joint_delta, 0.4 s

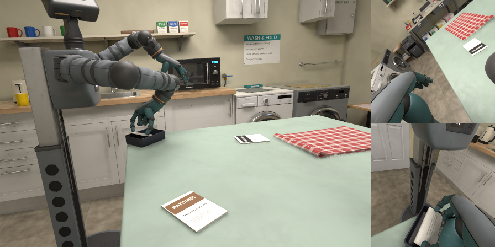R joints 83 50 -95 105 122 -92 -70, 277 -169 909, -28 -28 -92, -65 76 -3, 44, tips 14 9 122, 15 90 120, 6 45 63, -10 43 56, -22 42 51. L joints 119 13 -97 103 -100 83 -89, 439 -40 1070, 0 0 -100, -100 0 0, 96, tips 15 12 123, 21 -106 124, 4 -106 125, -13 -107 122, -28 -104 102. Torso joints 717. Camera 275 -1057 1149, 19 95 -24, 98 -21 -6

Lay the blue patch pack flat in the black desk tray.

R501501500500500499499501t501499502i500502502m500500500r500499500l501499501
